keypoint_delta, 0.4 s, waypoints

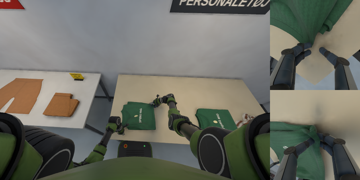R 193 978 415, -33 94 2, 94 33 -4, 0, tips 0 -8 142, 12 9 145, -12 9 145. L -127 987 176, 1 98 21, 42 18 -89, 20, tips 0 20 146, 12 -18 147, -12 -17 147. Base. Head 0 57. Camera 1809, 0 84 54, 100 0 0

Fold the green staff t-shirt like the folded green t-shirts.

R500500500t500522487i500482491m500482491 L500497497502501496498499505t500502500i500497500m500496500 E499500
